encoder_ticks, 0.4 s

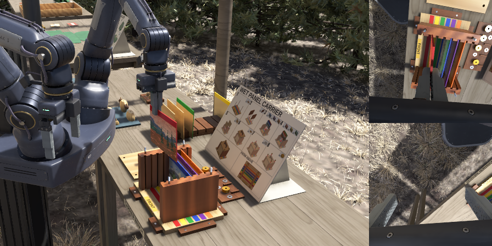R joints -15 -17 -28 115 -28 76 -7, 269 -372 1141, 0 0 -100, 0 100 0, 110. L joints -44 29 -8 101 -14 60 0, 382 -9 1096, 3 -3 -100, 71 71 0, 2. Torso joints 591. Base. Camera 800 -1221 1629, -24 88 -41, 96 27 2
1880,1860,1728,3360,1727,2917,1972,110,1543,2374,1962,3201,1892,2736,2046,2,591,0,0,2048

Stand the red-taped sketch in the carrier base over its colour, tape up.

1880,1860,1727,3360,1728,2917,1972,110,1556,2424,1976,3224,1886,2662,2015,0,591,0,0,2048
